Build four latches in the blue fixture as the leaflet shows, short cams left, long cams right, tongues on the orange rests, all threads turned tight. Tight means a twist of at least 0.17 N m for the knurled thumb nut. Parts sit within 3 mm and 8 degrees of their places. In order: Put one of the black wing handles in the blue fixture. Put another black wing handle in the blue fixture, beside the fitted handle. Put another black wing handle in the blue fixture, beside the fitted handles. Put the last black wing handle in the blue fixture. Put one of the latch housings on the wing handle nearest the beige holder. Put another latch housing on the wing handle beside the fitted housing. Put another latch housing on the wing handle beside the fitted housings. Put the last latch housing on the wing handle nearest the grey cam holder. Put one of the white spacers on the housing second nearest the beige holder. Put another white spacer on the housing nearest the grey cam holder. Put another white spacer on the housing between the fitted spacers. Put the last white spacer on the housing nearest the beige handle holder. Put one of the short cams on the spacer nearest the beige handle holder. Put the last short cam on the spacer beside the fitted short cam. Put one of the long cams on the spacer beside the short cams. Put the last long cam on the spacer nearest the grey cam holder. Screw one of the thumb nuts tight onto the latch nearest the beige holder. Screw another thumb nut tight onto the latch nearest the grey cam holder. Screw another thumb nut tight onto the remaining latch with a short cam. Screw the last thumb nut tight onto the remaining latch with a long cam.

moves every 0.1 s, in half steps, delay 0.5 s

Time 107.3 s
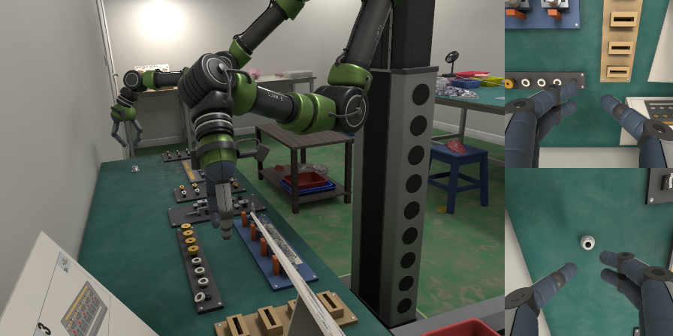C518 R377585606505600502595495530025t500478645i512520647m488520647e476517601 L484570392500600500521500402026t500522646i512479647m488479647e547537460

R503532500e498546499 L503532500e495542497
hold
hold
hold
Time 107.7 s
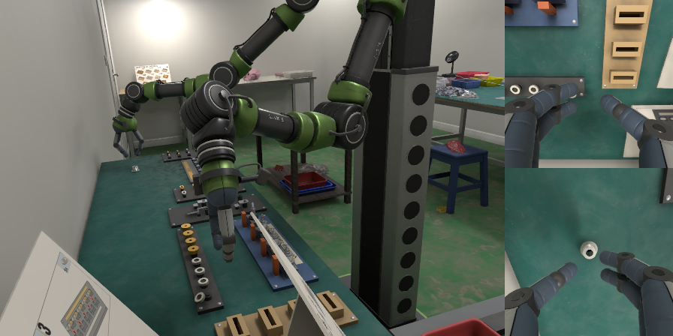C518 R377595606505600502595494530025t500478645i512520647m488520647e476525601 L484581392500600500521500402026t500522646i512479647m488479647e547546460

hold
R506510499
R510520497
R510528497
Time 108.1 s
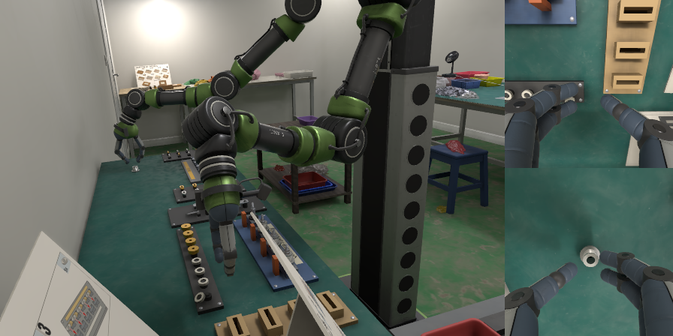C518 R377601606505600502595495530025t500478645i512520647m488520647e476534601 L484586392500600500521500402026t500522646i512479647m488479647e547554460

R506532499
R503530500
R503526500
R503516500
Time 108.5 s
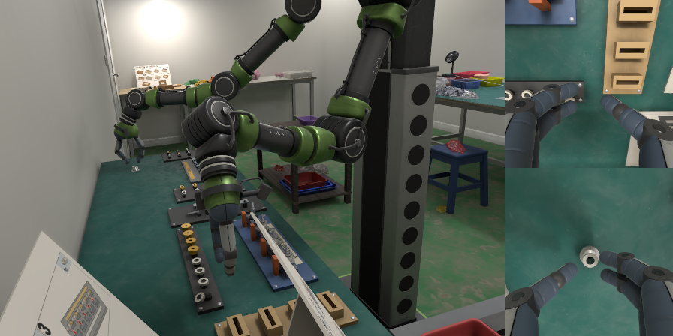C518 R377601606505600502595494530025t500478645i512520647m488520647e476534601 L484587392500600500521500402026t500522646i512479647m488479647e547554460

hold
hold
hold
Rt500504500i500496500m500496500
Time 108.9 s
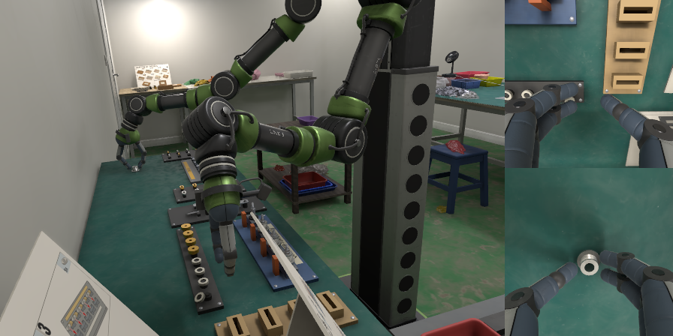C518 R378607606506600502595494530025t500478645i512520647m488520647e476534600 L484587392500600500521500402026t500522646i512479647m488479647e547554460

Ri500495500m500495500
Rt500505500i500495500m500495500
Rt500505500i500495500m500495500
Rt500504500i500495500m500495500
Rt500505500i500495500m500495500
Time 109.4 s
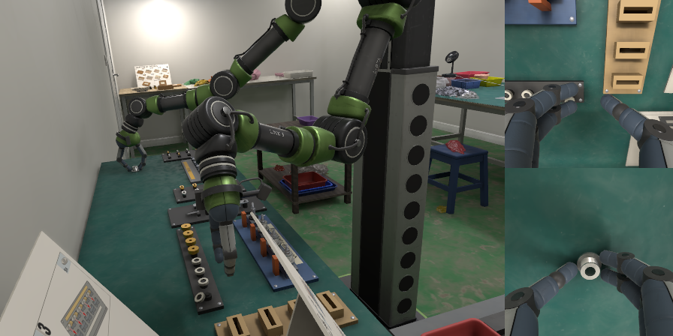C518 R377609606505600502595494530025t500478645i512520647m488520647e476533600 L484587392500600500521500402026t500522646i512479647m488479647e547554460

Rt500503499i500497499m500497499
Rt500507497i500494497m500494497
Rt500510495i500492496m500492496
hold
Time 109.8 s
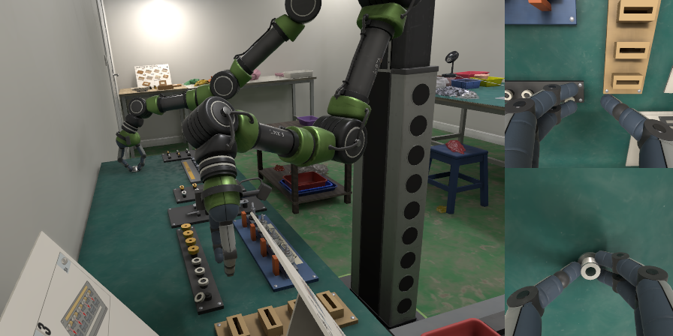C518 R377609606505600502595494530014t500484645i512515647m488515647e476533600 L484587392500600500521500402026t500522646i512479647m488479647e547554460

hold
hold
R503494500
R505472496
R510446492499498502500
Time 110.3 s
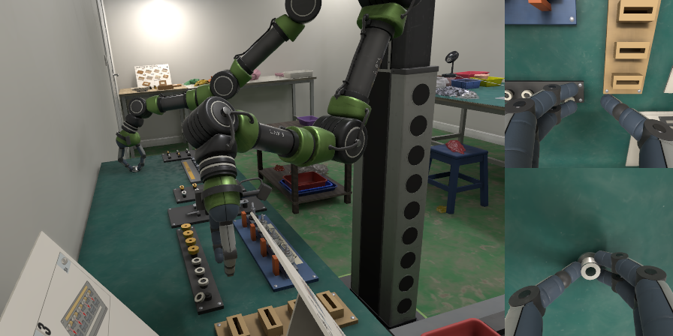C518 R378609606505600502595494530013t500485645i512515647m488515647e476533600 L484587392500600500521500402026t500522646i512479647m488479647e547554460

R527418472499494502500
R546404452500488500500
R566408427500484500500
R578420413501480498500
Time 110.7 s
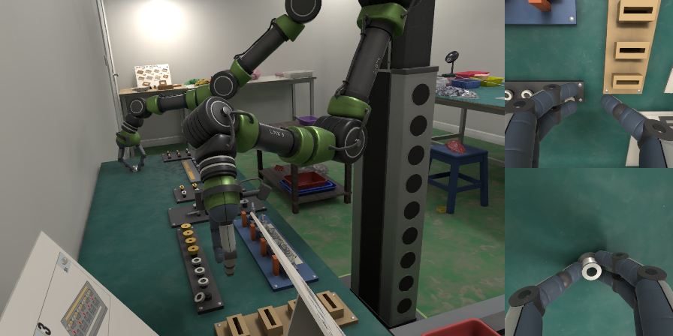C518 R378609606505600502595494530012t500486644i512515647m488515647e476533600 L484587392500600500521500402026t500522646i512479647m488479647e547554460

R588440403501476498500
R592454396501474498500
R596468394498472499500
R597476392498470499500
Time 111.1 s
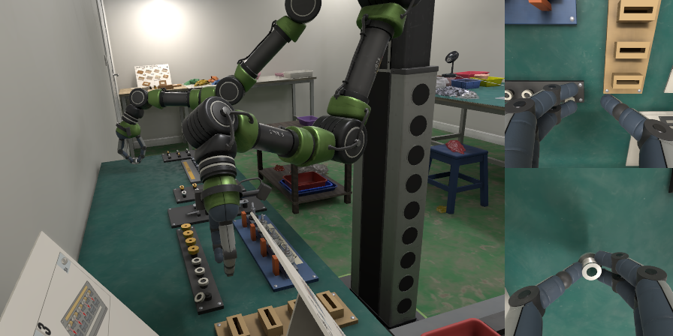C518 R381598602505600501594495533011t500487644i512514647m488515647e481539599 L484587392500600500521500402026t500522646i512479647m488479647e547554460

R597486392498468499500
R596492391500466497500
R596498391500466497500
R597500390500464497500
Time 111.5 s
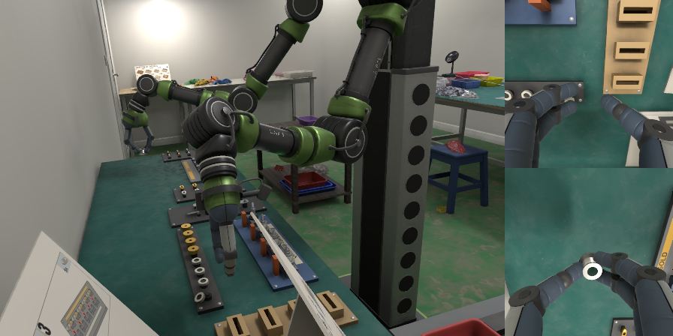C518 R394586587504600503589495544010t500487644i512514646m488514646e493549592 L484587392500600500521500402026t500522646i512479647m488479647e547554460

R598500391500464500500
R597498392500462500500
R596498394500462500500
R594500393500460497500
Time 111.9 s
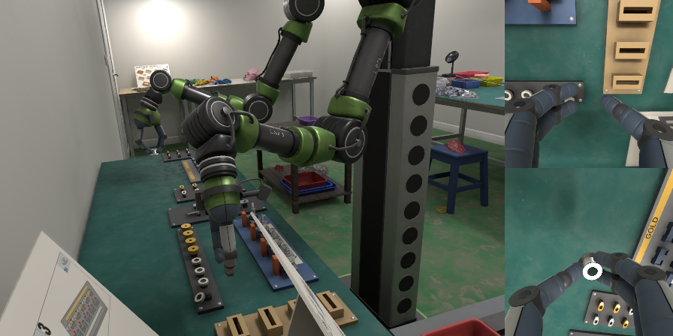C518 R410583569503600503580496560010t500487644i512514646m488514646e504555587 L484587392500600500521500402026t500522646i512479647m488479647e547554460

R597500392500460497500
R597500392498460499500
R597500392498458499500
R596498394498458499500
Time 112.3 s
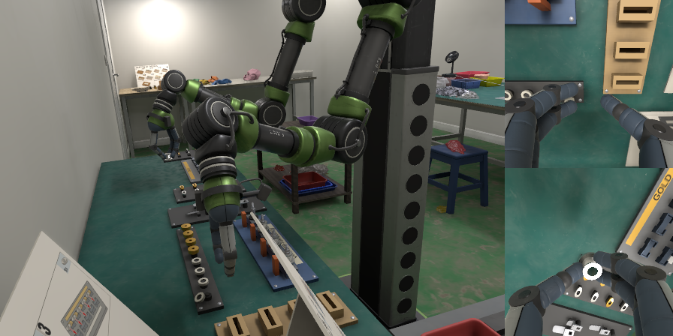C518 R427583550502600504566495575010t500487644i512514646m488514646e514559583 L484587392500600500521500402026t500522646i512479647m488479647e547554460

R596498394498458499500
R596498394498458499500
R596500394498458499500
R596500394498458499500
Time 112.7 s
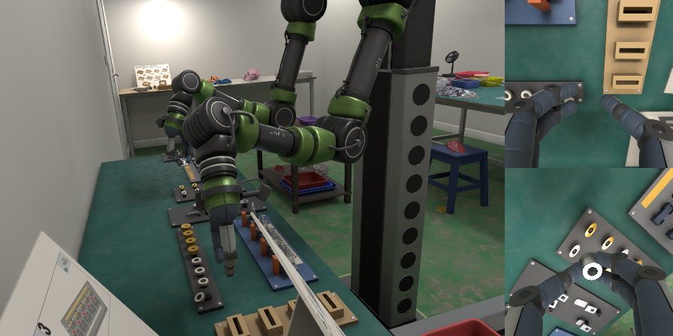C518 R443583531502600505546494588010t500487644i512514646m488514646e521561579 L484587392500600500521500402026t500522646i512479647m488479647e547554460

R596500394498458499500
R596498394500458500500
R594502393500460500500
R593506394498462499500
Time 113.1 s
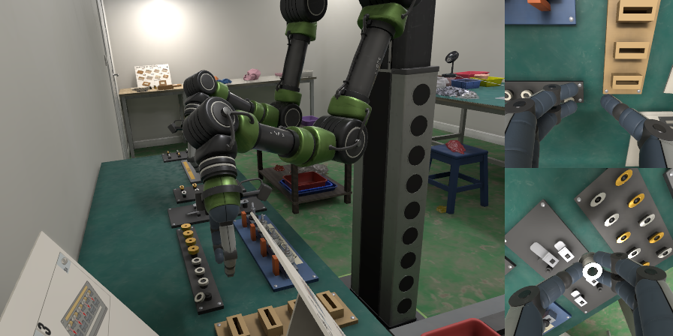C518 R459583513500600506523494597010t500487644i512514646m488514646e525561576 L484587392500600500521500402026t500522646i512479647m488479647e547554460

R590516399498464499500
R583524409498468499500
R563530434498476499500
R540532460498484499500
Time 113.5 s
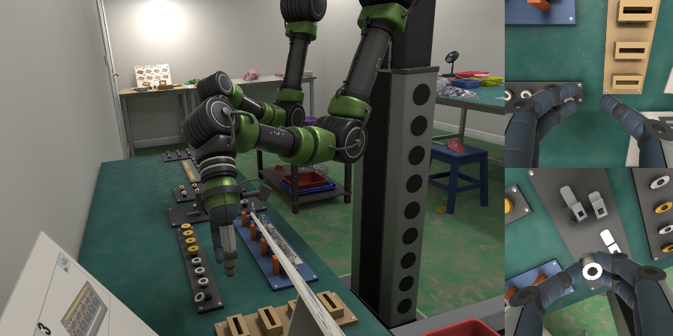C518 R477583492499600506495494600010t500487644i512514646m488514646e527560567 L484587392500600500521500402026t500522646i512479647m488479647e547554460

R519522484
hold
R502502501t500508497m500494498
R500500503
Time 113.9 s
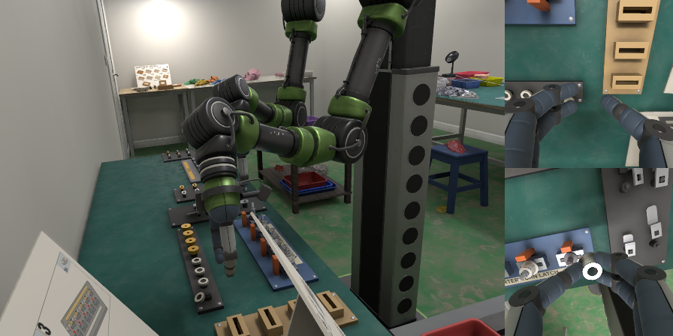C518 R490586477498600506477494597010t500487644i512514646m488514646e528558561 L484587391500600500521500402026t500522646i512479647m488479647e547554460

hold
hold
hold
hold
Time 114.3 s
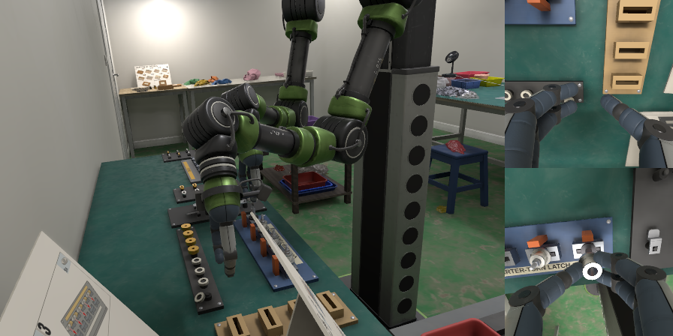C518 R495590471498600506470494595010t500487644i512514646m488514646e529558559 L484587392500600500521500402026t500522646i512479647m488479647e547554460

R499498504
hold
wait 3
R503500502504500501500
R504500501510500500500
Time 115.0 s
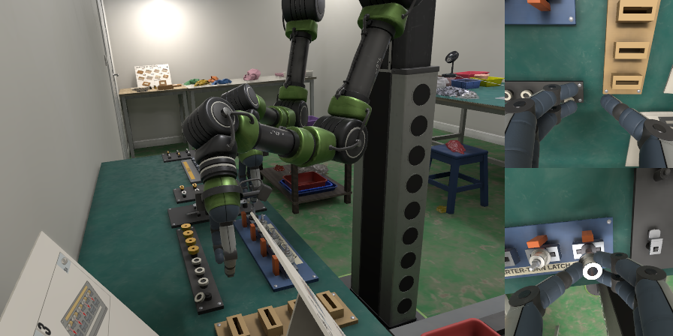C518 R495590471498600505470494595010t500487644i512514646m488514646e529558559 L484587392500600500521500402026t500522646i512479647m488479647e547554460

R506504499512500501500
R503506500509500501500
R502510501504500501500
R502510501
R500512503
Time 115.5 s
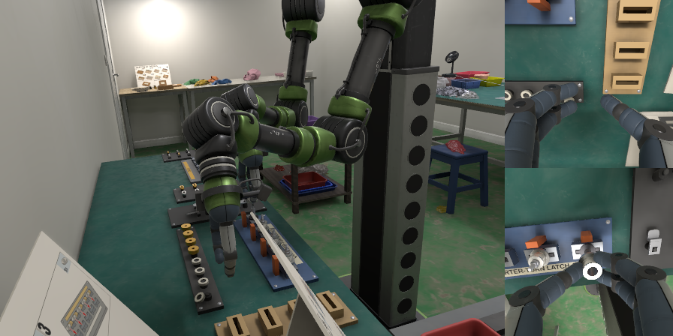C518 R495590472498600507470493595010t500487644i512514646m488514646e529558559 L484587392500600500521500402026t500522646i512479647m488479647e547554460

R500512503
R500512503
R502512501
R503512502
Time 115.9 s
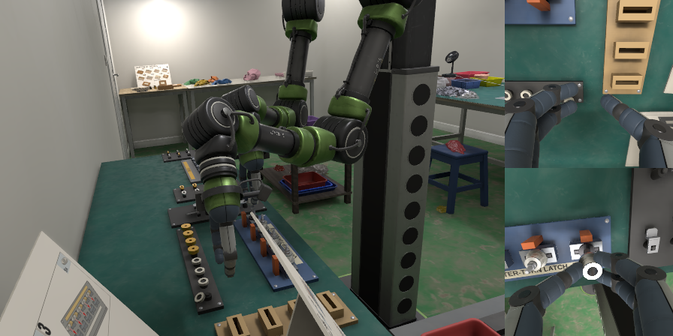C518 R495592471498599512470488595010t500487644i512514646m488514646e529557557 L484587391500600500521500402026t500522646i512479647m488479647e547554460

R503512502
R500512503
R500512503
R500512503
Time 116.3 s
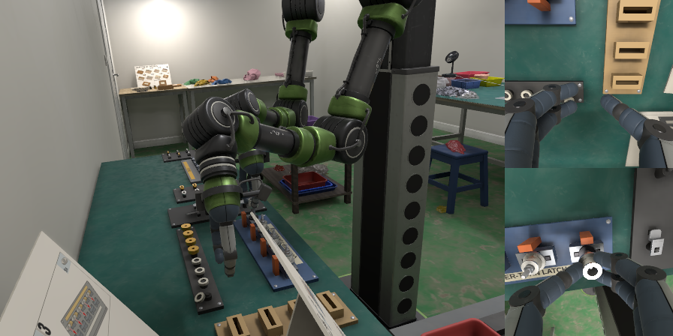C518 R495594471498599512470488595010t500487644i512514646m488514646e529557557 L484587392500600500521500402026t500522646i512479647m488479647e547554460

R500512503
R500510503
R500512503
R502512501
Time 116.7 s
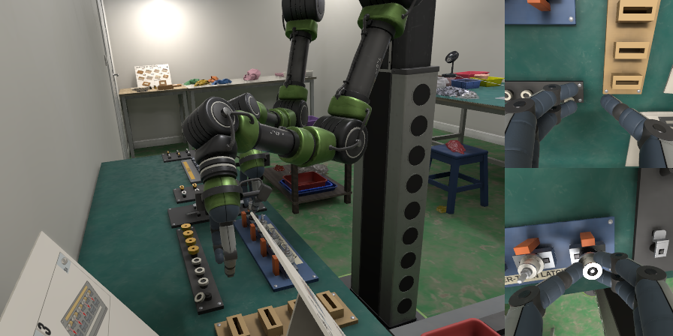C518 R496596471498599512470488595010t500487644i512514646m488514646e529557557 L484587392500600500521500402026t500522646i512479647m488479647e547554460

R502512501
R503510502
R502510504
hold
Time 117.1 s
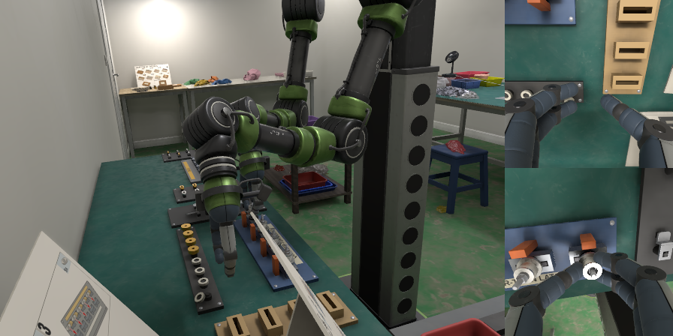C518 R495599471498599512470488595010t500487644i512514646m488514646e529557558 L484587392500600500521500402026t500522646i512479647m488479647e547554460

hold
R500498503
hold
Rt500509496
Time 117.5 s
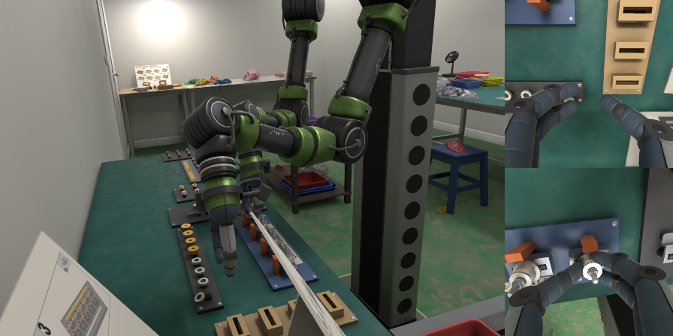C518 R496601471498599512470488595010t500487644i512514646m488514646e529557558 L484587392500600500521500402026t500522646i512479647m488479647e547554460

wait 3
Rt500506498i500495499m500496499
Rt500502500i500499500m500499500
Rt500499500i500501500m500501500
Rt500498500i500502500m500502500
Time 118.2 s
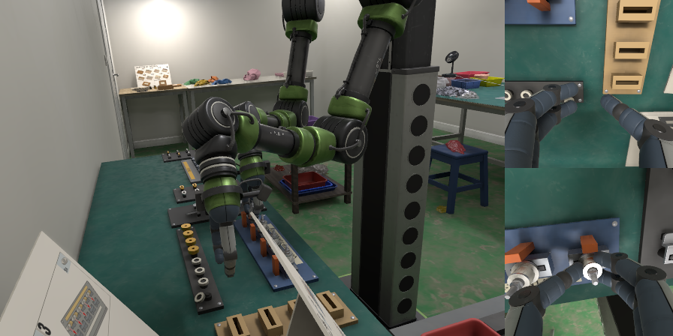C518 R495601471498599512470488595010t500487644i512514646m488514646e529557558 L484587392500600500521500402026t500522646i512479647m488479647e547554460

Rt500497500i500503500m500503500
Rt500496500i500504500m500504500
hold
Rt500497501i500503500m500503500
Rt500497501i500502500
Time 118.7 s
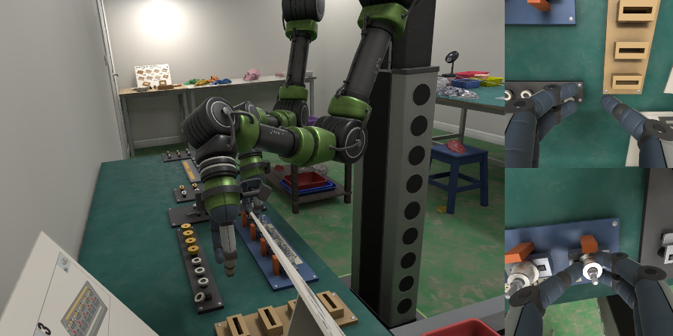C518 R495601471498599512470488595012t500486644i512515647m488515647e529557558 L484587392500600500521500402026t500522646i512479647m488479647e547554460

Rt500497501m500502500
R502494501i500501500
R502476501
R502456504t500499500
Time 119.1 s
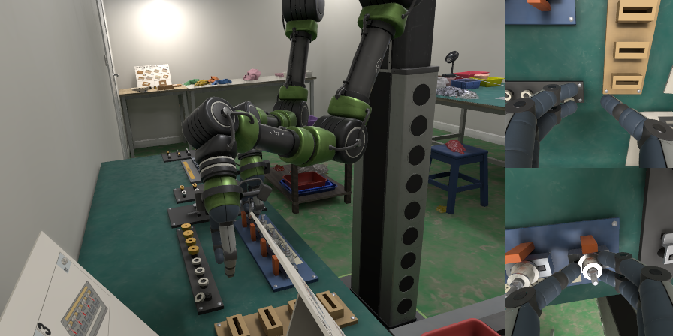C518 R495601471498599512470488595020t500482644i512519647m488519647e529557558 L484587392500600500521500402026t500522646i512479647m488479647e547554460

R504440512502496501500t500499500
R507436529503488502500
R511450564506470502500
R519470599508452506500
R525488625504442512500
R528496634497438518500
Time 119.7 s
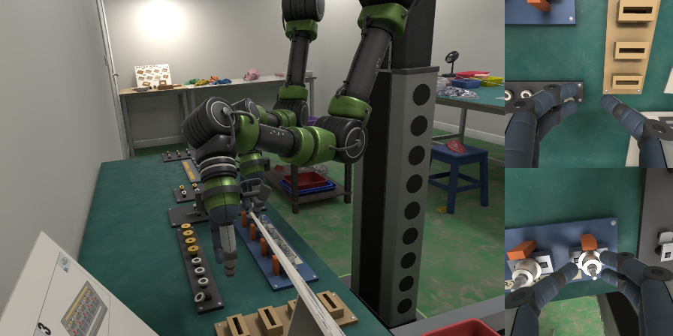C518 R496598471498599512470488595025t500479645i512521647m488521647e529557558 L484587392500600500521500402026t500522646i512479647m488479647e547554460

R529500637493436524500
R529500637489436529500
R530502635493438531500
R529504633496436534500
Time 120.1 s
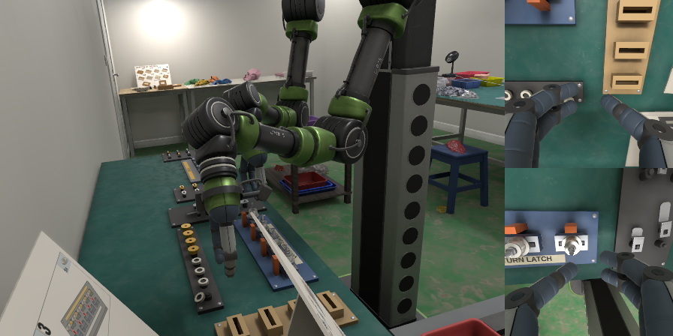C518 R497590480494599513457485589026t500478645i512521647m488521647e530559561 L484587391500600500521500402026t500522646i512479647m488479647e547554460

R523520624504426537500
R516534616509418540500 L499500504
R508540611515418538500 L490510515500498500500
R504534610516424533500 L476522527502496501500
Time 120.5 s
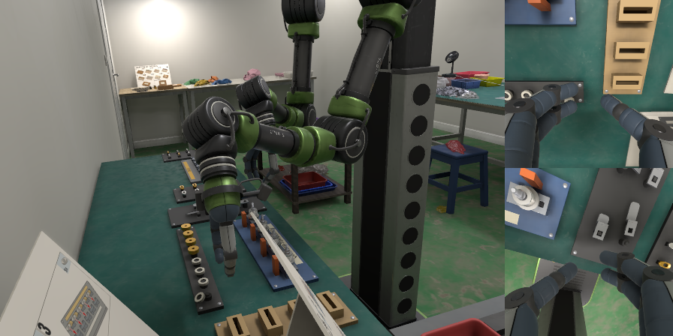C518 R501589502478597505430481569026t500478645i512521647m488521647e540564581 L484587392500600500521500402026t500522646i512479647m488479647e547554460

R504528610517434524500 L460540547504492501500
R503522612518442520500 L448552561506490502500
R507518612517452514500 L444558566506490502500
R513516611518458510500 L448554561506490502500
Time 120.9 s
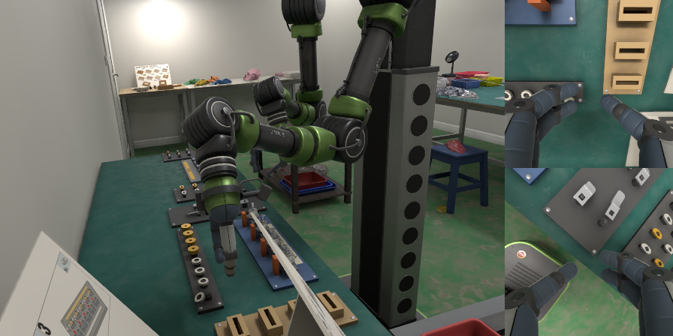C518 R504593525457589488413461530026t500478645i512521647m488521647e557563610 L484587392500600500521500402026t500522646i512479647m488479647e547554460

R521512610518466505500 L460542547
R529510608519470501500 L473526532503494502500
R539506605517476497500 L486514517
R543504596515480493500
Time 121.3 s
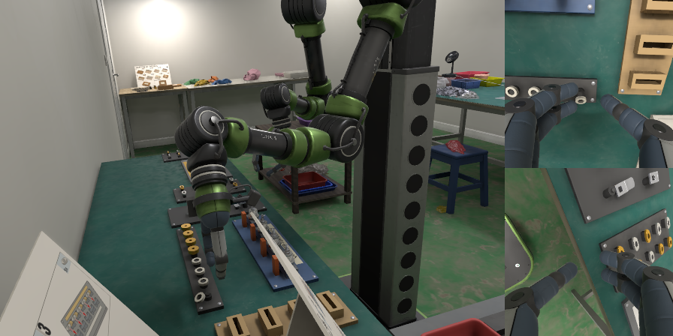C518 R504597541450584479414449495026t500478645i512521647m488521647e567558620 L478593398500600502525502403026t500522646i512479647m488479647e545553462

R538502571512486494500
R527500546
R514500522
hold
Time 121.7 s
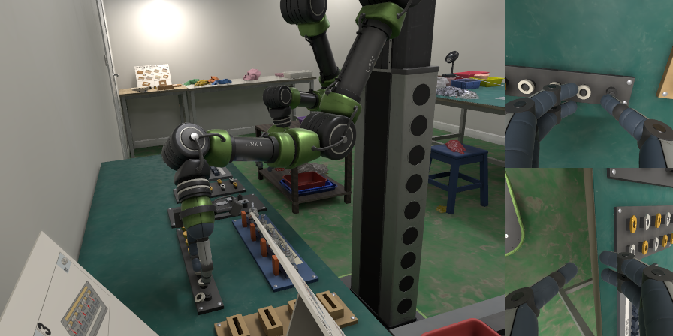C518 R507599560452585476420447471026t500478645i512521647m488521647e584550626 L471601407499600505529505404026t500522646i512479647m488479647e541552464

R502500504
hold
hold
hold
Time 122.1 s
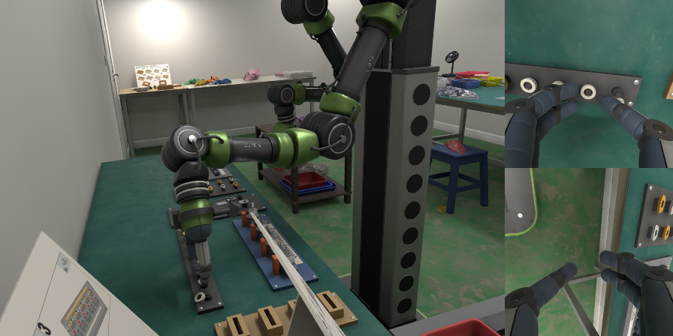C518 R513600573458588478422452460026t500478645i512521647m488521647e598544621 L470601408498600505530505405026t500522646i512479647m488479647e541552464

hold
L502498501
hold
hold
L502510501
